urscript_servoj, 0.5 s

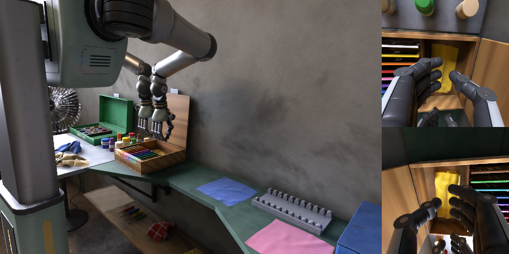R joints 83 -3 -108 83 -72 -13 1, 479 77 126, 14 -1 -99, -99 8 -14, 11, tips 0 -15 145, 23 13 146, 0 13 146, -23 13 147. L joints 90 39 -118 109 -60 -16 -28, 491 193 124, 14 -1 -99, 99 -9 14, 11, tips 0 15 145, 23 -13 147, 0 -13 147, -23 -13 146. Torso joints 884. Base. Camera -295 -742 454, 74 63 -24, 65 -76 2
servoj([1.4408, -0.0498, -1.8762, 1.4566, -1.2564, -0.2354, 0.0200]) # right
rq_move(233) # right
set_thumb([0.000, -0.015, 0.145]) # right
set_index([0.023, 0.013, 0.146]) # right
set_middle([0.000, 0.013, 0.146]) # right
set_ring([-0.023, 0.013, 0.147]) # right
servoj([1.5685, 0.6736, -2.0592, 1.8940, -1.0402, -0.2773, -0.4932]) # left
rq_move(234) # left
set_thumb([0.000, 0.015, 0.145]) # left
set_index([0.023, -0.013, 0.147]) # left
set_middle([0.000, -0.013, 0.147]) # left
set_ring([-0.023, -0.013, 0.146]) # left
set_torso([0.884])
set_base([0.000, 0.000, 0.0000])

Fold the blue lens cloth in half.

servoj([1.4726, -0.0450, -1.8610, 1.4618, -1.2715, -0.1266, 0.0198]) # right
set_middle([0.000, 0.013, 0.147]) # right
set_ring([-0.023, 0.014, 0.146]) # right
servoj([1.5984, 0.6665, -2.0385, 1.8864, -1.1072, -0.1620, -0.4788]) # left
rq_move(233) # left
set_index([0.023, -0.013, 0.146]) # left
set_base([0.000, 0.000, 0.0002])
